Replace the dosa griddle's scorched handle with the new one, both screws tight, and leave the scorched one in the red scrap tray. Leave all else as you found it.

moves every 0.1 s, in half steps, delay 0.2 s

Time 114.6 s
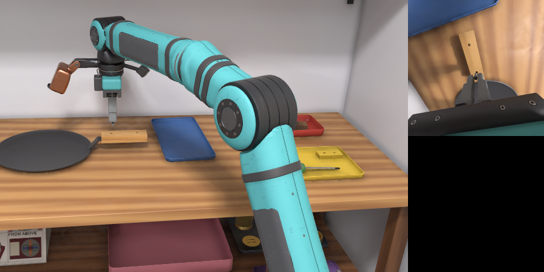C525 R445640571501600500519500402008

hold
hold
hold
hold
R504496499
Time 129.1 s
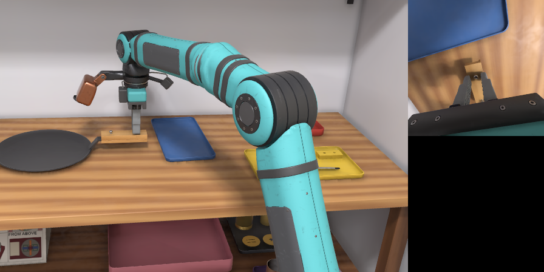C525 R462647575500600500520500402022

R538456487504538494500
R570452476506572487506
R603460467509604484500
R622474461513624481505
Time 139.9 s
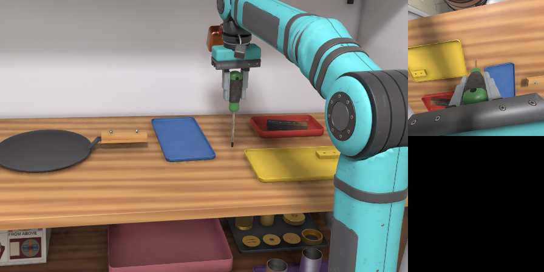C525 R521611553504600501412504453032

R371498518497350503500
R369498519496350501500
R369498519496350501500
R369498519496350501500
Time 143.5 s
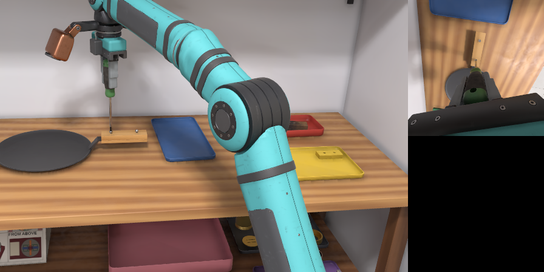C525 R445614571499600500539500408032

R502500499500648500500
R502500499500648500500
R503500497500650500500
R503500497500650500500
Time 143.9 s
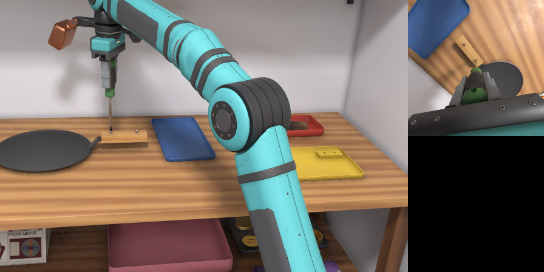C525 R445614571500600500458500409032

R503500497502650499500
R501500497500650500500
R501500497500650500500
R501500497500650500500
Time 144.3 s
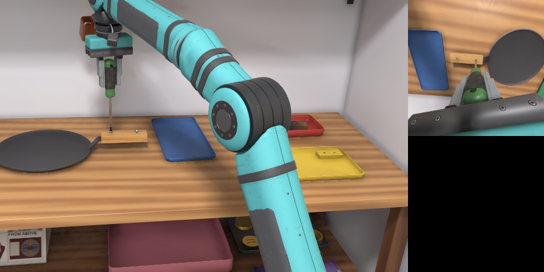C525 R445614571500600501405500470032

R501500497500650500500
R501500497500648500500
R501500497500648500500
R501500497500648500500
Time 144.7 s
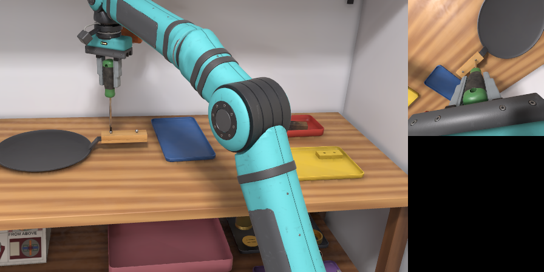C525 R445614571501600501414500550032

R501500497500650500500
R503500497498650501500
R503500497498650501500
R503500497498648501500
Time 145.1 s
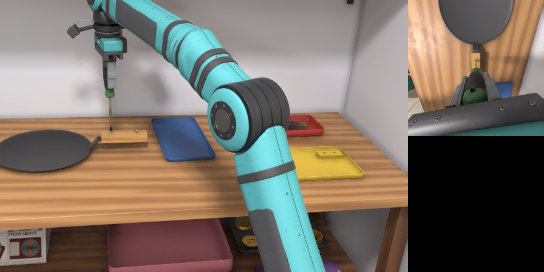C525 R445614571501600501479500598032

R501490497498616501500
R501478497498570501500
R501476497500500500500
R503482497500434500500
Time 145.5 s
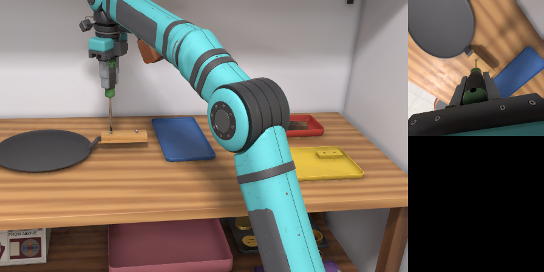C525 R445614571501600500551500586032

R503492497500388500500
R502498499500366500500
R502498499500360500500
R502496499501356502500
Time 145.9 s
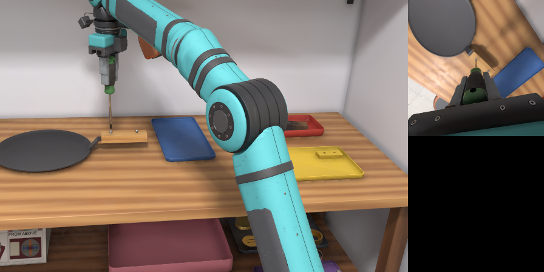C525 R445612571501600499510501600032

R503496497501356502500
R503496497503356501500
R501496497503356501500
R501494497503354501500
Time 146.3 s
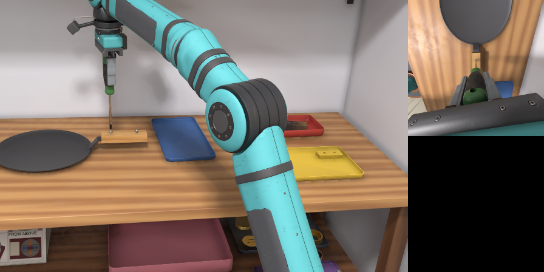C525 R445612571501600500443501582032

R502496499500354500500
R502496499500354500500
R501496497500354500500
R501496497501354502500
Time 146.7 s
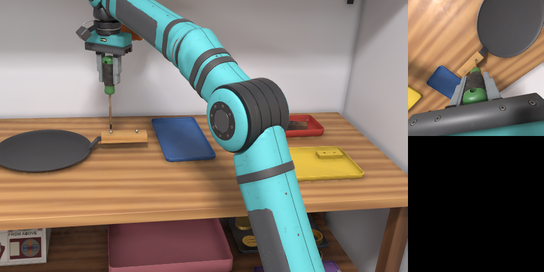C525 R445612571501600501400501504032

R501496497501356502500
R503496497500356500500
R501498497500356500500
R501496497500354500500
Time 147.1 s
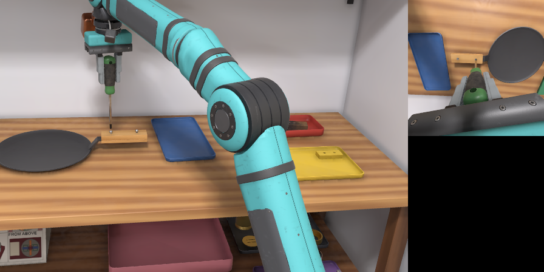C525 R445612571500600501422501438032

R501496497498354501500
R503496497498354501500
R503496497498354501500
R503496497500356500500
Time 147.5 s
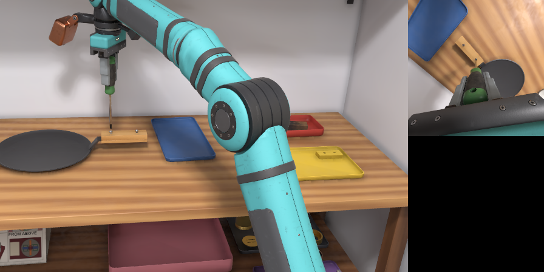C525 R445612571499600501502501400032

R503498497500356500500
R501502497500356500500
R501504497499378498500
R501502497499422498500
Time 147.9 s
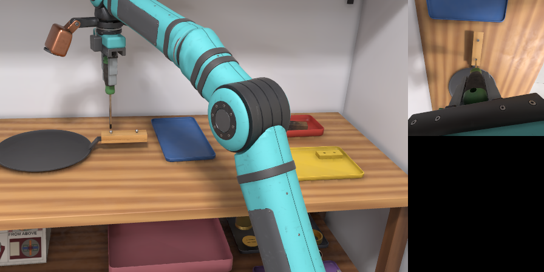C525 R445612571499600500567501426032

hold
hold
hold
hold
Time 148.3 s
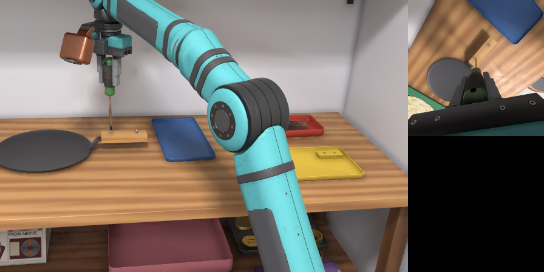C525 R445613571500600499592500461032

R504504499
R504508499501506502500
R504508499501544502500
R504504499501588502500
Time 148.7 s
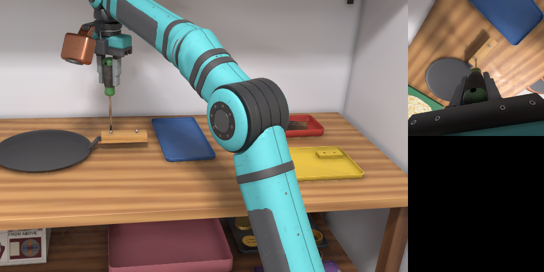C525 R445614571500600499592500461032

R502500499500622500500
R502500499500638500500
R502500499500644500500
R501502497500646500500
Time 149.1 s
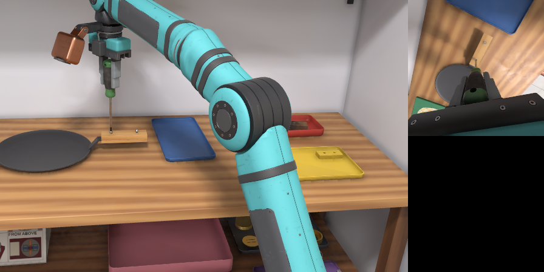C525 R445614571499600499565500424032

R501502497500646500500
R502502499500646500500
R502502499500646500500
R502502499500646500500
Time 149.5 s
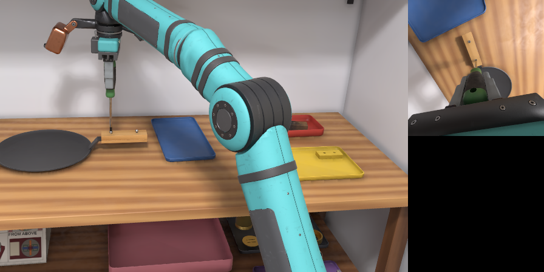C525 R445614571499600500489500401032

R501502497500646500500
R501502497502646499500
R501502497500646500500
R501502497500646500500
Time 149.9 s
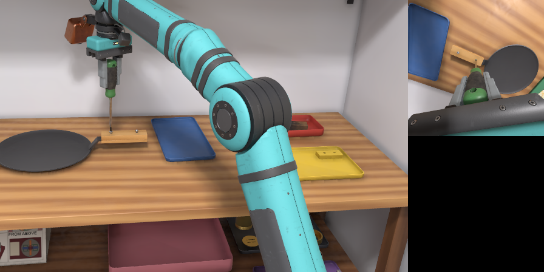C525 R445614571499600501414500449032

R502502499500646500500
R501502497499646498500
R501502497499646498500
R501502497500646500500
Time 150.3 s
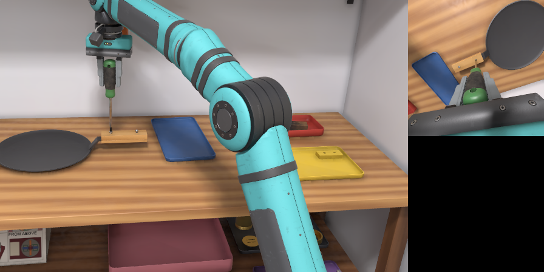C525 R445614571500600501402499518032

R501502497500646500500
R502502499500646500500
R502502499498646501500
R502502499498646501500
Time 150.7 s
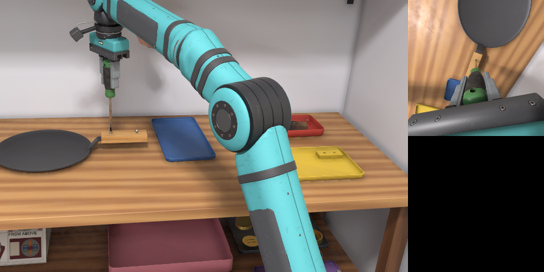C525 R445614571500600501445499584032

R501502497500646500500
R501500497500642500500
R501492497500608500500
R502480499
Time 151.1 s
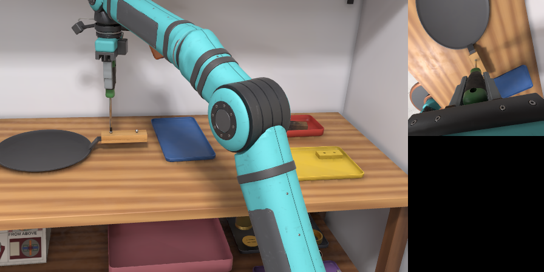C525 R445614571501600500524500597032

R502478499500492500500
R503482497500428500500
R503492497500384500500
R502496499500366500500
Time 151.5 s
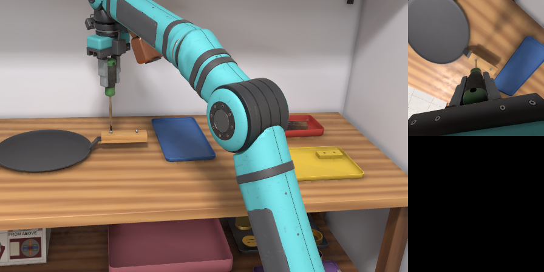C525 R445612571501600500549500587032

R502498499500358500500
R501496497502356499500
R501496497503354501500
R501494497503356501500
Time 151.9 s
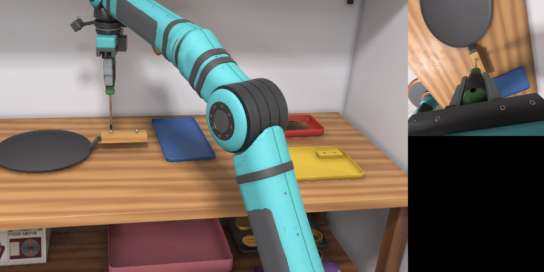C525 R445612571501600500468501595032

R502496499501356502500
R502498499500356500500
R501498497500354500500
R501496497500354500500
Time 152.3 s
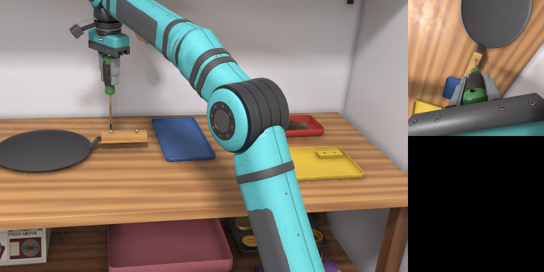C525 R445612571501600501414500551032

R503494497501354502500
R503496497501354502500
R503496497501354502500
R501496497500356500500
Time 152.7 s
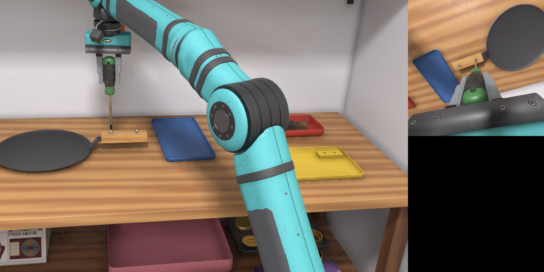C525 R445612571500600501404500472032

R501496497500356500500
R501496497500356500500
R501496497500354500500
R501496497500354500500
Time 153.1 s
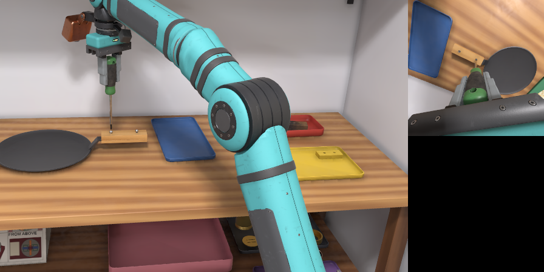C525 R445612571500600501455501411032

R501498497500354500500
R503498497500354500500
R503500497500354500500
R503502497500356500500
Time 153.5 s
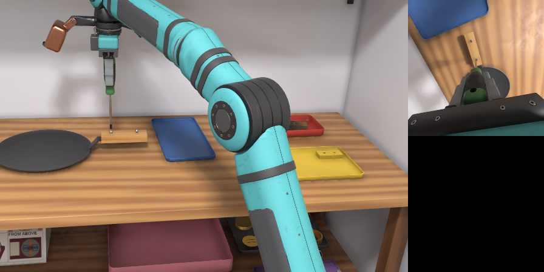C525 R445612571499600501534501406032

R501506497499384498500
R502510499499428498500
R502510499499494498500
R501506497500560500500
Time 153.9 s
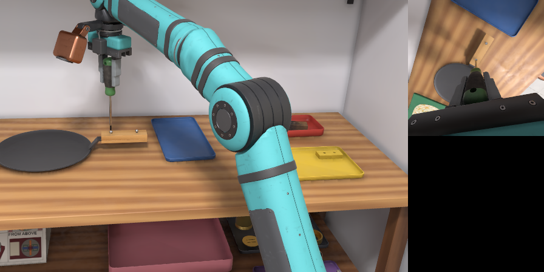C525 R445613571499600500589501454032

R501502497500608500500
R502502499500634500500
R502502499500644500500
R502502499501646502500
